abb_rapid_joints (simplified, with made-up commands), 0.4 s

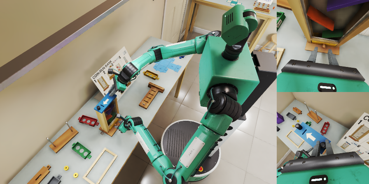R joints 65 5 -63 91 -146 86 45, 666 120 1086, 57 26 -78, 42 -91 0, 19. L joints 32 46 -57 106 25 -51 -141, 618 206 847, 64 -23 -74, -35 -94 -1, 36. Torso joints 715. Base. Camera 365 753 1936, 12 -61 -78, -98 -19 -1
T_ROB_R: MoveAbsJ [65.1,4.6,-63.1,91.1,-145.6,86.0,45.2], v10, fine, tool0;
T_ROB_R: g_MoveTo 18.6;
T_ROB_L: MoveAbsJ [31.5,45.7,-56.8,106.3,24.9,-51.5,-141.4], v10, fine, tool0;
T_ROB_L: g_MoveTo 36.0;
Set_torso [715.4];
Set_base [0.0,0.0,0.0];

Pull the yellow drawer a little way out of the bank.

T_ROB_R: MoveAbsJ [65.3,4.6,-63.2,91.0,-145.7,85.9,45.2], v10, fine, tool0;
T_ROB_R: g_MoveTo 0.4;
T_ROB_L: MoveAbsJ [31.9,44.1,-57.3,103.8,24.8,-50.6,-141.9], v30, fine, tool0;
Set_base [0.1,0.0,0.0];
